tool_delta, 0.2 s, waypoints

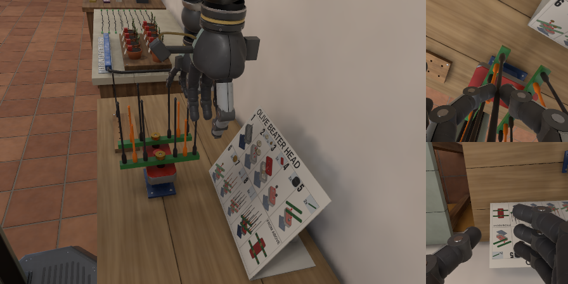R 20 269 431, -1 100 1, -30 -1 95, 34, tips 0 -26 145, 23 25 147, 0 26 147, -23 25 147. L -40 448 848, -6 100 7, 61 9 -78, 1, tips 0 11 145, 23 -78 145, 0 -8 146, -23 -78 145. Base. Camera 746, 4 59 81, 100 -8 0

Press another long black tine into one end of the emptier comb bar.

R500500500500500500501t500500500i500501500m500500500r500499500 L499501505500500500499t500492497i500500500m500511495r500499500 B500500500
